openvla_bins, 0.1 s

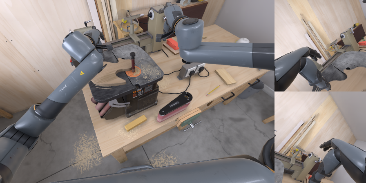R 120 -302 559, -8 -11 99, -9 -99 -11, 96, tips 17 -13 122, 29 106 123, 6 107 125, -18 107 121. L -171 -210 590, 6 18 98, 17 97 -18, 86, tips 17 4 124, 28 -97 125, 6 -99 125, -13 -40 67. Base. Head -7 54. Camera 1580, 0 -58 -81

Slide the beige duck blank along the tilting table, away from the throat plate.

128 128 128 128 128 128 255 128 128 128 128 128 128 128 128 128 128 128 128 137 137 140 111 126 114 219 128 126 128 128 128 128 128 129 128 128 128 128 128 128 128 128 128
